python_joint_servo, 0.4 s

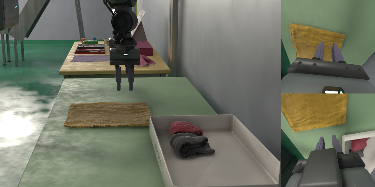R joints 102 31 -115 104 -70 6 71, 468 -162 942, -1 0 -100, 100 2 -1, 28. L joints 110 20 -126 105 -58 11 82, 464 114 942, 0 0 -100, 100 1 0, 28. Torso joints 430. Base. Camera 438 -1554 1260, 6 97 -24, 100 -6 0
right.servo_j([1.779, 0.547, -2.002, 1.819, -1.219, 0.100, 1.233])
right.gripper.move(0.028)
left.servo_j([1.923, 0.355, -2.195, 1.824, -1.014, 0.200, 1.433])
left.gripper.move(0.028)
torso.move(0.430)
base.move(0.000, 0.000, 0.000)

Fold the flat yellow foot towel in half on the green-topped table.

right.servo_j([1.763, 0.527, -2.008, 1.773, -1.209, 0.102, 1.210])
left.servo_j([1.903, 0.341, -2.203, 1.782, -1.007, 0.205, 1.411])
